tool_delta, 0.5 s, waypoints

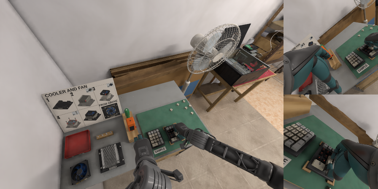R 234 766 235, 2 100 -4, -31 4 95, 8, tips 18 30 106, 18 63 106, 7 43 74, -10 40 66. L 16 552 89, 0 100 0, 23 0 -97, 96, tips 15 12 123, 21 -106 124, 4 -106 125, -13 -107 122. Base. Camera 800, 0 81 59, 100 0 0

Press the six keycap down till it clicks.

R475516484500500511501i499502502m500500500r500500500 L500500500 B501500500
